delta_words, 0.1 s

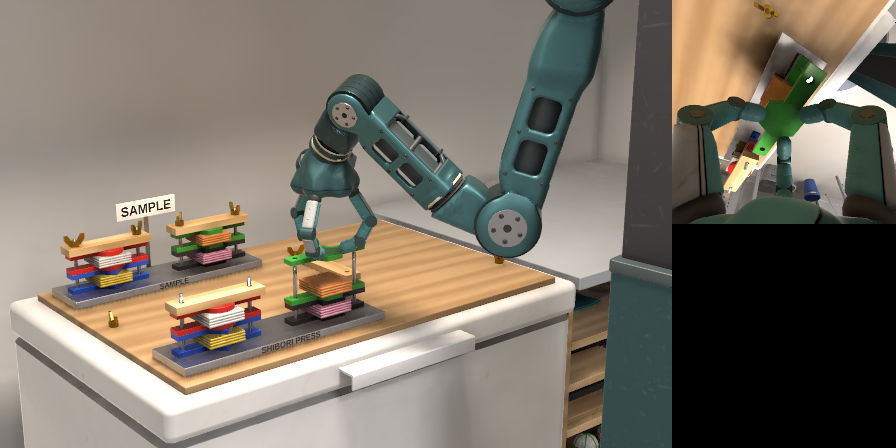R -18 495 1576, 0 100 -1, 61 -1 -79, 41, tips 0 -32 138, 24 14 137, -24 14 138. Base. Camera 618, 0 27 96, 100 1 0

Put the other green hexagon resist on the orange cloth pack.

R down 6 away 1 close 15t500511494i490489493m510489493 B500500500
